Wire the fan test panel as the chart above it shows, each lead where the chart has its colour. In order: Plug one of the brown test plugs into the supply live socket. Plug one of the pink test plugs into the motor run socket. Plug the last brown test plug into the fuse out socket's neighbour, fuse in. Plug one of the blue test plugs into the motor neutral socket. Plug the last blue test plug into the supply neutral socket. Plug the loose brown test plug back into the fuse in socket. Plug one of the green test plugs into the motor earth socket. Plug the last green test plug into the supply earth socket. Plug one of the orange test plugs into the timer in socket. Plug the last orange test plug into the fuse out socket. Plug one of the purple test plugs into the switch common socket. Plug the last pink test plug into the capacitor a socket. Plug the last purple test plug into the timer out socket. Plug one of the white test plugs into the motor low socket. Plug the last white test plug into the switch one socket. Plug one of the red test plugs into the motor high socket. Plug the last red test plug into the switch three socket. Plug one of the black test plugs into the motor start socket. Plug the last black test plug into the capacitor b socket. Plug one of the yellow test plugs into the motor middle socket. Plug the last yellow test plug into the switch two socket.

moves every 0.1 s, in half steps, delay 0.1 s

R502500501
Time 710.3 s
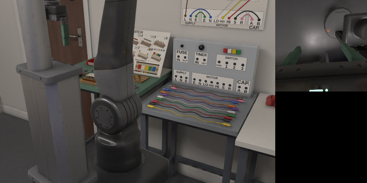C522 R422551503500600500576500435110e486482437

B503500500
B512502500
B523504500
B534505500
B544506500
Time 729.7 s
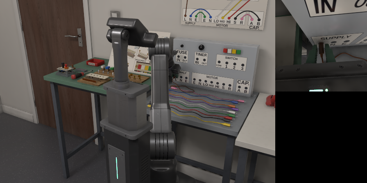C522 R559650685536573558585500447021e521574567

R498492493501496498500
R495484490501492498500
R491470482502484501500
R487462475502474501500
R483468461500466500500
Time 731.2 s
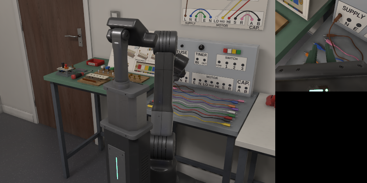C522 R546647651483571568597500525021e525560535

R492512460500462500500
R506514494500462500500
R525518529500462500500
R541520557497462501500
R547518569499464502500
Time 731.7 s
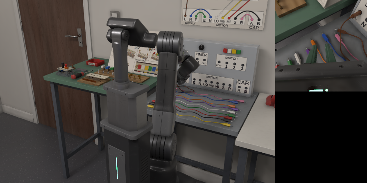C522 R548651650459571558581500558021e534565547

R541516563500468500500
R531512548500472500500
R519506527502482501500
R509502511502492501500
R501498503
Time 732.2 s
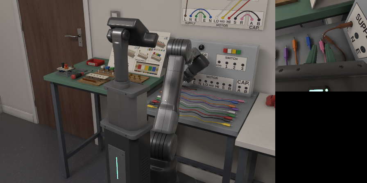C522 R557655663446571545564500576021e543575563

hold
R500498500500500500500
hold
hold
hold
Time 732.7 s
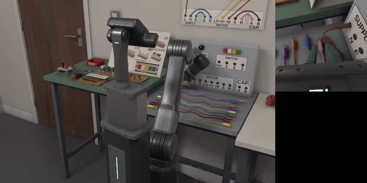C522 R557655664445571545564501577021e544576564

hold
R494506498500494500500
R489512501500486500500
R486522504500482500500
R484528505502482501500
R489524503502488501500
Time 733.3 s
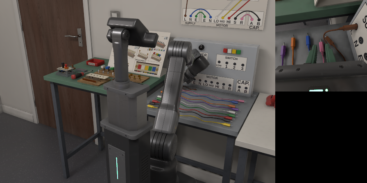C522 R554659665440570538554500584021e545579569

R494514500
hold
hold
R501498498500500500479
hold
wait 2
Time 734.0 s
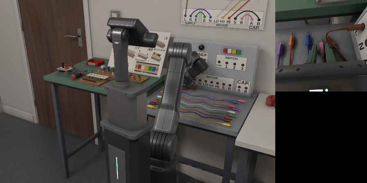C522 R553661665439570537553500585019e545580570

hold
hold
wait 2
R501492498500504500500
R501482496500508500500
R502460494500518500500
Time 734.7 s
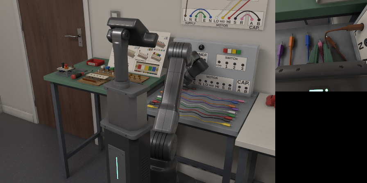C522 R553660665440570539555501583012e545579568

R509442492500528500500
R522436484501532498500
R539442477501536498500
R555460471500538500500
R567480467500538500500
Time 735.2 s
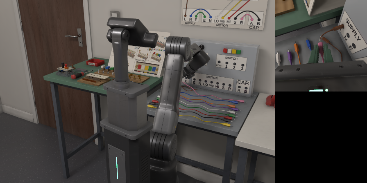C522 R562646660456571555578500562012e540569554

R573492462500538500500
R573494460500538500500
R575496461500538500500
R575498461501538498500
R575498461501538498500
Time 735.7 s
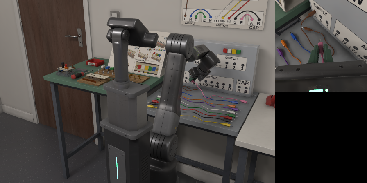C522 R583645650478570568595500530012e541565544

R575498461500540500500
R575500461500540500500
R575498461501538498500
R575498461501538498500
R575498461500538500500
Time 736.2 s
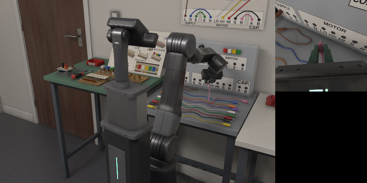C522 R604645640505570571600500493012e541563538

R576498459500538500500
R573500460500538500500
R569504467501540498500
R564508478499540497500
R550516495498536499500
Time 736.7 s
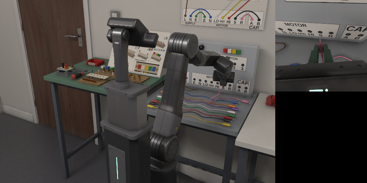C522 R624645631530570565590500457012e543564538

R533522508500530500500
R517518514501520498500
R505510510501512498500
R501502504
hold
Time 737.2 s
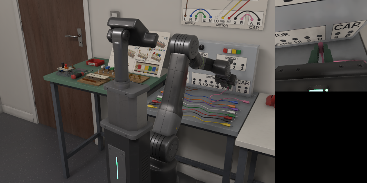C522 R629649633541570558582500442012e545566543

hold
hold
hold
hold
R498500499
hold
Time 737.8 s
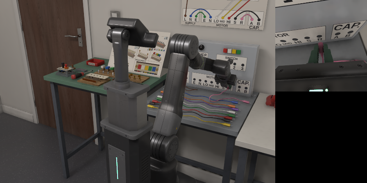C522 R629650633541570558582500442012e545566543

hold
hold
R500498500
R503498503
R505498506
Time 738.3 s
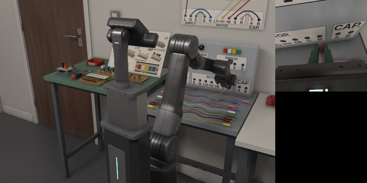C522 R630650634541570558582500442012e545566544

R506498508
R505498510
R507498513
R510498514
R512498516
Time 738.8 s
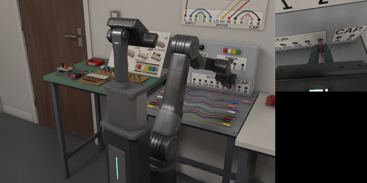C522 R631650637541571558582500443012e547567546

R512498516
R513498519503502499500
R512500516
hold
hold
hold
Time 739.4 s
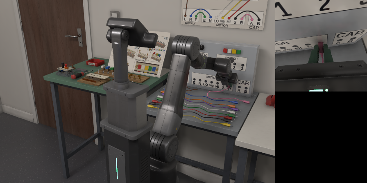C522 R632650638540572557582500442012e547568548

R510498514
R512498516
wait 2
R508500509
R504500501506500495530
R502500501
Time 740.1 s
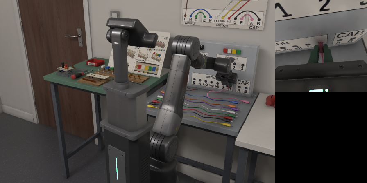C522 R632649638540571557582500442012e547568547

hold
hold
hold
hold
R499496497
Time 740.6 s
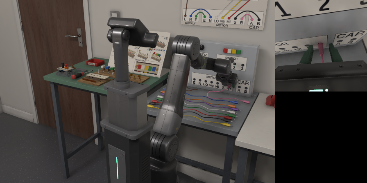C522 R633650639541570558582500442042e547568547

R497490495500498500500
R494484492500496500500
R487472488500490500500
R475462486499482497500
R449466488499478497500
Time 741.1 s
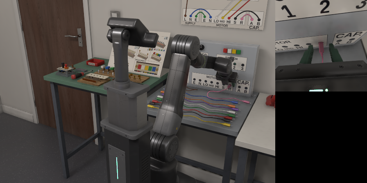C522 R631645637538570560585500447042e545566543

R426480496500476500500
R406494504500476500500
R395504509498476499500
R389508513499474497500
R389510511501474498500
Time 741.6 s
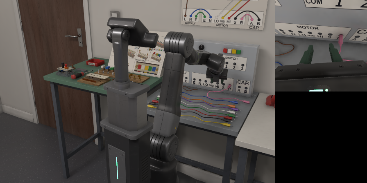C522 R607643637524570567595498468042e535561535

R389510511500476500500
R389508511500476500500
R389508511498474499500
R390508509498474499500
R392508510500474500500
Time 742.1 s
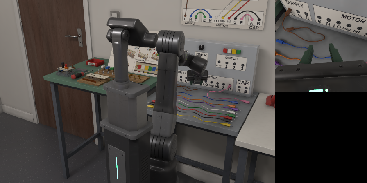C522 R576646640509570570600496491042e527559529

R390510509500474500500
R391510512500474500500
R395508513500476500500
R416510522501476498500
R441512534501474498500
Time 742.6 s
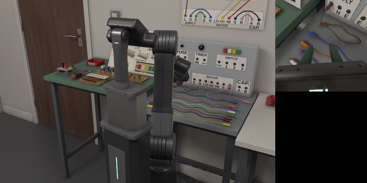C522 R547648644493570571599495515042e522559529

R485512556500474500500
R523512572500476500500
R544514581500476500500
R549514578502476501500
R544512566503478499500
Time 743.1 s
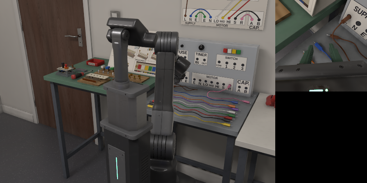C522 R548652662477571567592494538042e530566550

R534510551503482499500
R520506529500488500500
R511502512500492500500
R503498503
hold
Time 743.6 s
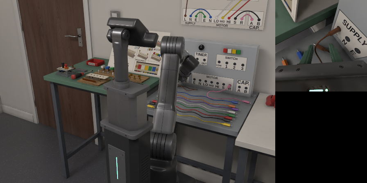C522 R555655672469571564587493550042e535571559

hold
hold
R505490491500498500487
R509482486500496500500
R512480487503490499500
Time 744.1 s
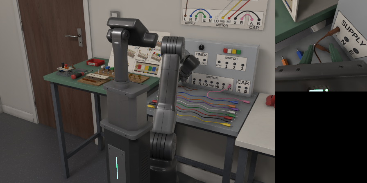C522 R556653671468571563586493551042e536571558

R516486497503484499500
R515502513500478500500
R509518526501476498500
R497528524501478498500
R484528516502482501500
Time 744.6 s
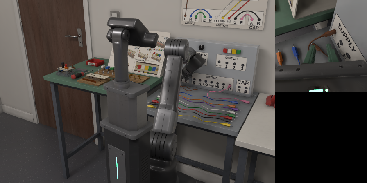C522 R558656675457571556574492566029e541576566

R477520505502480501500
R478514495500476500500
R482506490500478500500
R488502492500482500500
R494498494
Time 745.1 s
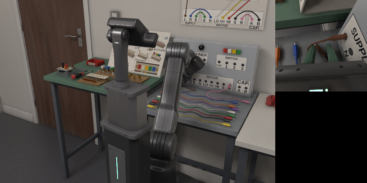C522 R553659675447570547560492580029e543580571

R497500497502496501500
R499498497
R501498498500500500500
hold
R499504497
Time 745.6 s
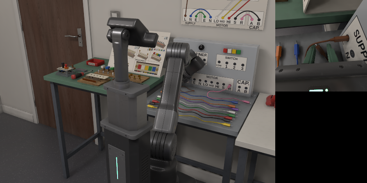C522 R553659675446570547559491580029e543580571

R499508497
R498510499
R498508499
hold
hold
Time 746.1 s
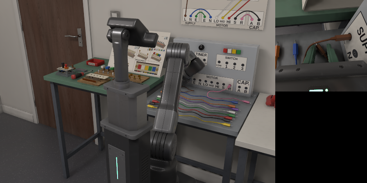C522 R553662675446570547559491580029e543581572

R501498498500500500471
hold
hold
hold
hold
R499502497
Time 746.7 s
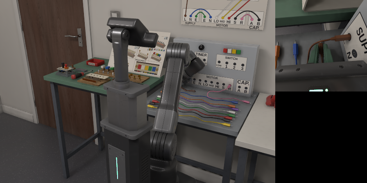C522 R553661675446570547559491580012e543581572

hold
hold
R504500495500504500500
R512496489498508499500
R526482479498516499500
R536464472498524499500
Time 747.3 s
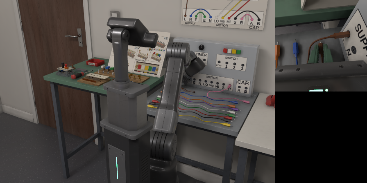C522 R555660673450570550564492576012e543579569

R539442468498530499500
R532428470497534501500
R519428479497536501500
R507436492499536502500
R497446501499536502500
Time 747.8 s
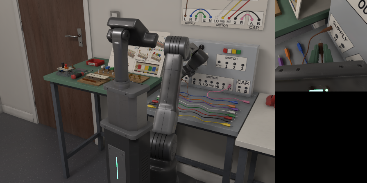C522 R563643667467571562585494552012e537569554

R492454506497538501500
R489456509498538499500
R489458509500536500500
R489458507499536502500
R489458507499536502500
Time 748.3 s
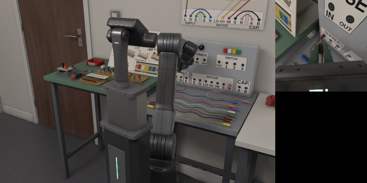C522 R560631669490572569598496519012e529564547

R489458509499536502500
R489460507499538502500
R489460507499538502500
R489458507499536502500
R489458507499536502500
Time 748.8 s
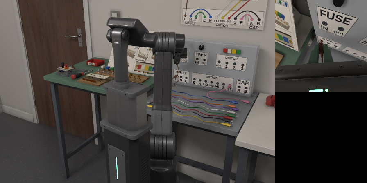C522 R557620672513573567599497484012e523563545

R489460507501538503500
R494468511501538503500
R500480515501536503500
R507500517499532502500
R511510518499528502500
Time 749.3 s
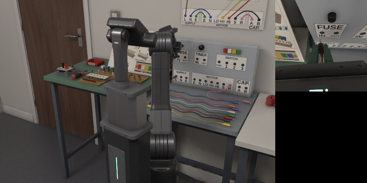C522 R556614676533573559588499452012e520566551

R510512514501518503500
R506508506502510501500
R504502501
hold
hold
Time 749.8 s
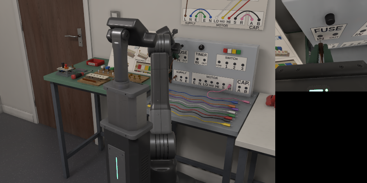C522 R558616679538573556583500444012e519568556

hold
R503498499
R506496502500502500500
R507496504
R506498506
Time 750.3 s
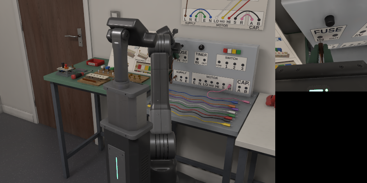C522 R559616680539573556582500443012e520568557

R508498509
R509498511
R511498512
R512498514
R512498514
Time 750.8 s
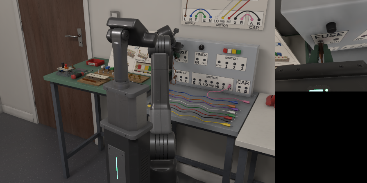C522 R560616682538574555582500443012e520570560

R514500517
R514500515
hold
hold
hold
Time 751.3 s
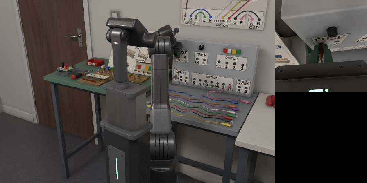C522 R561615684538575555582500443012e521571562

hold
hold
hold
hold
hold
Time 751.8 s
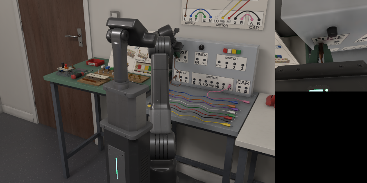C522 R561615684538575555582500443012e521571562

hold
hold
hold
hold
hold
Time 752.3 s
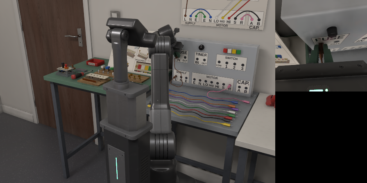C522 R561615684538575555582500443012e521571562

hold
hold
hold
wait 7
R507500504
R504500499503500499510
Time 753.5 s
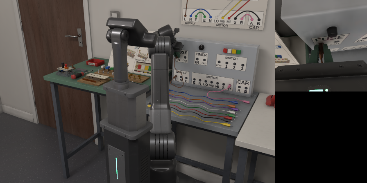C522 R561615683538574555582500443012e521571562

R503500499503500499500
hold
hold
hold
R500492494502502501500
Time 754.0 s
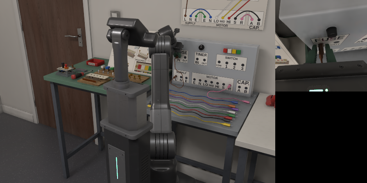C522 R561616684538574556582500443022e521571561

R497484489500506500500
R495472482501512498500
R498466472503520499500
R510476455502524501500
R525494441500526500500
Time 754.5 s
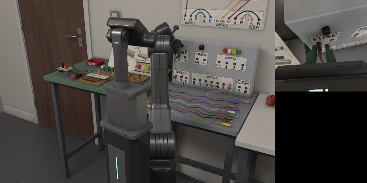C522 R562610678546573550574500432022e519569558

R540514427500528500500
R550532419500528500500
R556536415501528498500
R556538415501528498500
R556538415500528500500
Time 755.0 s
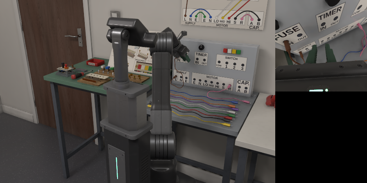C522 R575618656558572537553500415022e522564546

R556538415500528500500
R556538415501528498500
R554540416498528499500
R554540416498528499500
R556540415501528498500
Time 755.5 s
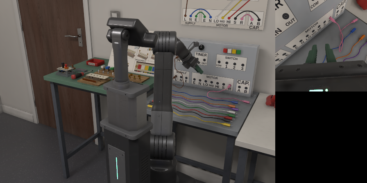C522 R591630633566572520529500404022e525561539

R556538415501530498500
R554538416500530500500
R554538416500528500500
R554538416498528499500
R554540416499528497500
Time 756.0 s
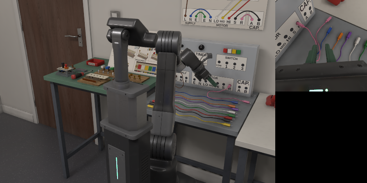C522 R607641610570572501502500400022e529561536

R554540423501528498500
R554536442500528500500
R552534468498528499500
R550532507499526497500
R547528538501526498500
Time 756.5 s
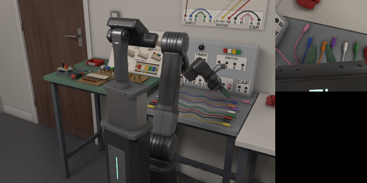C522 R622651599569571483476500403022e537564544

R538522547500524500500
R529514543500520500500
R517506526501514498500
R509502511501508498500
hold
